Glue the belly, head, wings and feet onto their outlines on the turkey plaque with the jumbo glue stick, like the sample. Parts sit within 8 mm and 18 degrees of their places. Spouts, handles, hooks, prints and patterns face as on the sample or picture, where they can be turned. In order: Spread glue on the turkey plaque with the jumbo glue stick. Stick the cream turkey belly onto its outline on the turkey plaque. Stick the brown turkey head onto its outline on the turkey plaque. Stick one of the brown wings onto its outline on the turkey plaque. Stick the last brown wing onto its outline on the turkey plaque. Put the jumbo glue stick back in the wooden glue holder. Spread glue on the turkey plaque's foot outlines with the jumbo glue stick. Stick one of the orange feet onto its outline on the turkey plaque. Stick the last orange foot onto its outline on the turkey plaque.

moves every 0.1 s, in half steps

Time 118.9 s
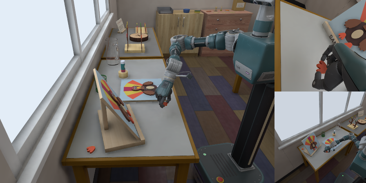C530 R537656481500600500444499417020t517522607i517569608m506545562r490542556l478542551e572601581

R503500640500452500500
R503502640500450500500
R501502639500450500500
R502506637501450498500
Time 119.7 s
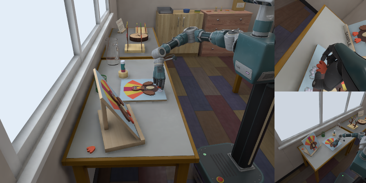C530 R538659532500600499500499400020t517522607i517569608m506545562r490543556l478542550e597595605

R503504513
hold
hold
hold
R502500496
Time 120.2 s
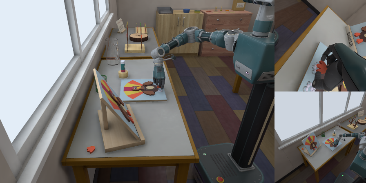C530 R538660534500600499502499400020t517522607i517569608m506545562r490543556l478542550e598596605

hold
R502500496
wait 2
R502516496502498501500
R501532494
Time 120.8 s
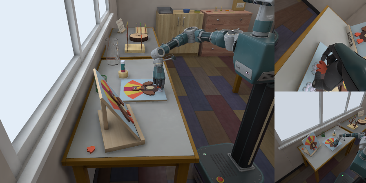C530 R538660533500600499502499400020t517522607i517569608m506545562r490543556l478542550e597596605

R503536495e490506493
R501526498500500500500
R503512499
Rt500504498i501495498
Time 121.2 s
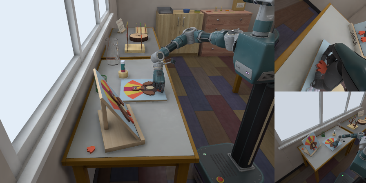C530 R537666533500600499503499400020t517523606i517570608m506545562r490543556l478542550e596597604

Rt500501500i500498500
R501500498t500499500i500500501
R503496499t500498500i500501500
R503492499t500497500i500502500
R503480499t500497501i500502500
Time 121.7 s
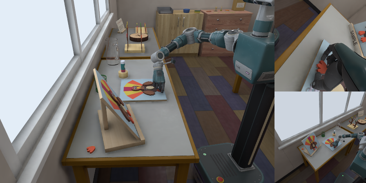C530 R537666533500600499503499400022t517521606i517571608m506545562r490543556l478542550e596597604

R501466498500502500500i499503500
R503456499500516500500t499497500i499504500m500499505r500499502l500499501
R502454501500534500500t499498499m500498507r500498506l501498505
R503460504502558501500m500498508r500498504l500498504
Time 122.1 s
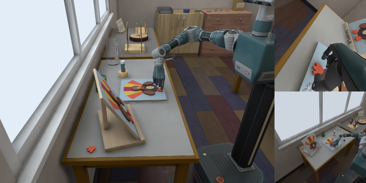C530 R537658533500600499493499400027t516517607i516576608m506543567r490542558l478541552e599594606

R502468505502576501500m500500506r500497504l501499506
R505476504500584500500m500501504r500498504
R505478504499584502500m500501503l501500504
R503482504500582500500l500500502
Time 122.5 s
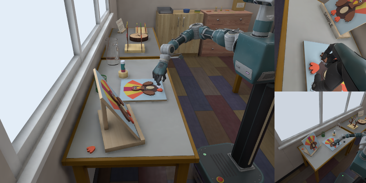C530 R538653534500600500442500419027t516517606i516576608m506544573r490539564l479539558e608590611

R503484504500582500500r500500502
R502486505500582500500
R502484505502586501500r500501501
R501484507502596501500r500501501
